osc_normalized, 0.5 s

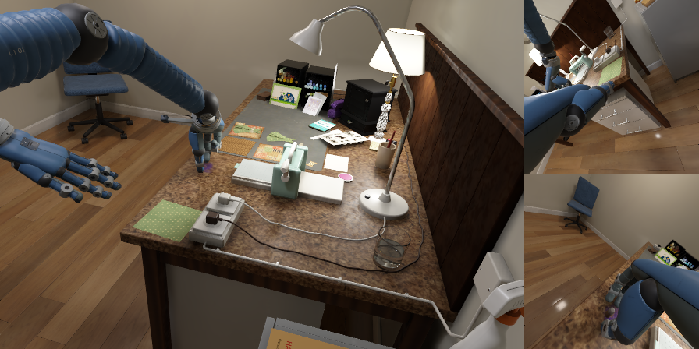R 944 -362 787, 4 1 -100, 96 28 4, 45, tips 27 39 198, 42 111 200, 11 110 199, -18 65 107. L 582 -55 779, 18 6 -98, -39 92 -2, 43, tips 92 -165 118, 46 -224 160, 8 -245 162, -30 -231 155. Camera -139 -806 1428, 85 17 -51, 24 -97 8

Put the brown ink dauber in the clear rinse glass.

[-0.018, 0.001, 0.050, 0.000, 0.000, 0.000, 0.53, 0.007, 0.024, -0.006, 0.000, -0.016, -0.006, 0.000, -0.010, -0.006, 0.000, 0.003, -0.047, 0.003, -0.003, -0.002, 0.000, 0.000, 0.000, 0.44, 0.000, 0.000, 0.000, 0.000, 0.000, 0.000, 0.000, 0.000, 0.000, 0.000, 0.000, 0.000]
